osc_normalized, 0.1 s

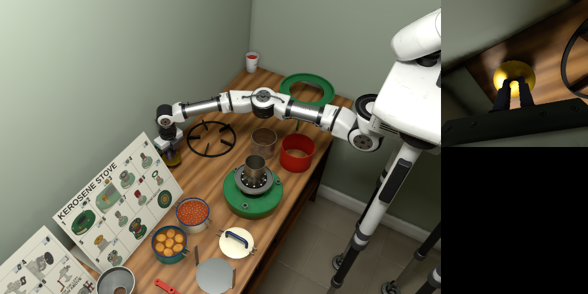R 902 234 854, 0 1 -100, -21 -98 -1, 16. Base. Camera 179 1006 2042, 36 -57 -74, -85 -53 -1

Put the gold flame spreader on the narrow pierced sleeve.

[-0.090, -0.011, 0.104, 0.000, -0.004, 0.153, 1.00, 0.000, 0.000, 0.000]
